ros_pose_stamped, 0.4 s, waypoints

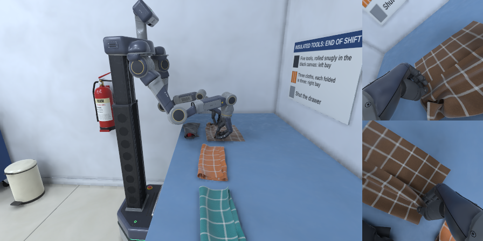R 469 -83 847, -66 10 -74, 75 0 -67, 0, tips 17 40 124, 22 52 126, 4 48 126, -13 47 122, -27 49 109. L 481 152 842, 0 -4 -100, -100 -7 0, 1, tips 15 -39 124, 22 -56 126, 4 -54 125, -13 -55 122, -28 -58 110. Base. Camera 389 -1168 1282, -12 95 -30, 99 11 -4
right_pose: {position: {x: 0.4695, y: -0.0827, z: 0.8473}, orientation: {x: -0.672, y: -0.647, z: 0.218, w: 0.286}}
right_gripper: {position: 0.0000}
right_thumb: {thumb_x: 0.0167, thumb_y: 0.0400, thumb_z: 0.1243}
right_index: {index_x: 0.0216, index_y: 0.0522, index_z: 0.1262}
right_middle: {middle_x: 0.0045, middle_y: 0.0479, middle_z: 0.1258}
right_ring: {ring_x: -0.0128, ring_y: 0.0470, ring_z: 0.1219}
right_little: {little_x: -0.0274, little_y: 0.0487, little_z: 0.1089}
left_pose: {position: {x: 0.4808, y: 0.1517, z: 0.8423}, orientation: {x: 0.733, y: -0.680, z: 0.012, w: 0.014}}
left_gripper: {position: 0.0015}
left_thumb: {thumb_x: 0.0149, thumb_y: -0.0386, thumb_z: 0.1242}
left_index: {index_x: 0.0218, index_y: -0.0557, index_z: 0.1256}
left_middle: {middle_x: 0.0038, middle_y: -0.0544, middle_z: 0.1252}
left_ring: {ring_x: -0.0128, ring_y: -0.0551, ring_z: 0.1218}
left_little: {little_x: -0.0279, little_y: -0.0576, little_z: 0.1096}
base: {forward: 0.0000, left: 0.0000, turn_left: 0.000}

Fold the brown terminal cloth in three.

right_thumb: {thumb_x: 0.0168, thumb_y: 0.0544, thumb_z: 0.1189}
right_index: {index_x: 0.0201, index_y: 0.0413, index_z: 0.1218}
right_middle: {middle_x: 0.0048, middle_y: 0.0435, middle_z: 0.1227}
right_little: {little_x: -0.0275, little_y: 0.0486, little_z: 0.1089}
left_pose: {position: {x: 0.4768, y: 0.1516, z: 0.8440}, orientation: {x: 0.733, y: -0.680, z: 0.011, w: 0.014}}
left_gripper: {position: 0.0160}
left_thumb: {thumb_x: 0.0148, thumb_y: -0.0307, thumb_z: 0.1244}
left_index: {index_x: 0.0209, index_y: -0.0638, index_z: 0.1254}
left_middle: {middle_x: 0.0038, middle_y: -0.0639, middle_z: 0.1253}
left_ring: {ring_x: -0.0128, ring_y: -0.0644, ring_z: 0.1217}
left_little: {little_x: -0.0276, little_y: -0.0655, little_z: 0.1096}
base: {forward: 0.0000, left: 0.0001, turn_left: 0.000}
